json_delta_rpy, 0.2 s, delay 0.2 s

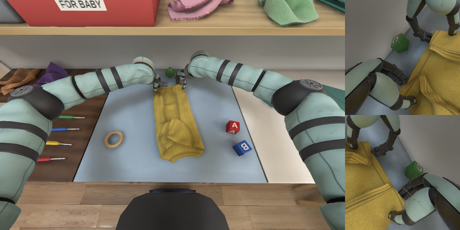R 694 -44 14, 0 1 -100, 87 48 0, 34, tips 12 16 104, 17 63 105, 4 62 105. L 671 80 16, 0 0 -100, -99 12 0, 34, tips 12 -16 104, 18 -62 105, 3 -63 105. Base. Head 0 40. Camera 231 0 448, 54 0 -84, 0 -100 0

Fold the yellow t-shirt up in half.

{"right": {"position": {"x": 0.1, "y": 0.1, "z": -0.8}, "grip": 0.43, "thumb": {"thumb_x": 0.9, "thumb_y": -0.8, "thumb_z": 0.9}}, "left": {"position": {"x": -0.1, "y": 0.0, "z": -1.6}, "grip": 0.43}}
